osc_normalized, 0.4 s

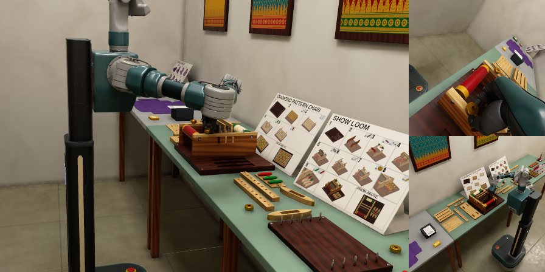R 419 -33 944, 0 0 -100, -25 97 0, 10, tips 14 29 124, 16 65 125, 7 44 69, -10 41 63, -22 40 56. Base. Camera -182 -1612 1348, 33 91 -25, 94 -33 5

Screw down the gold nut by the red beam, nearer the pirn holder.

[0.000, 0.000, 0.000, 0.000, 0.000, 0.000, 0.63, -0.048, -0.105, 0.021, 0.018, 0.104, 0.019, 0.000, 0.000, 0.000, 0.000, 0.000, 0.000, 0.000, 0.000, 0.000, 0.000, 0.000, 0.000]
